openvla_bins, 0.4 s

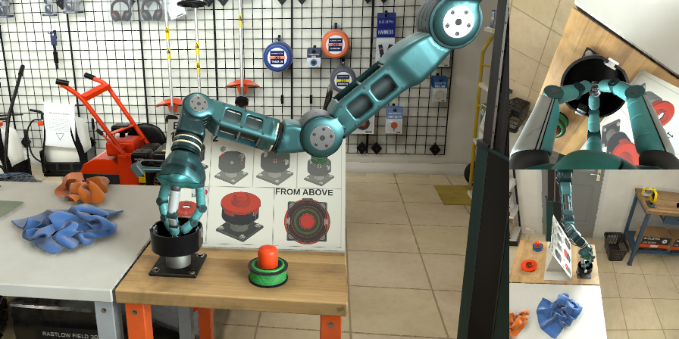R -160 118 1125, -13 97 22, 13 -20 97, 15, tips 0 -14 152, 15 8 152, -14 8 152. Base. Camera 1385, -2 -95 -30

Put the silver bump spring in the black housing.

129 139 132 128 128 128 0 128 128 128 128 128 128 128 128 128 128 128 128
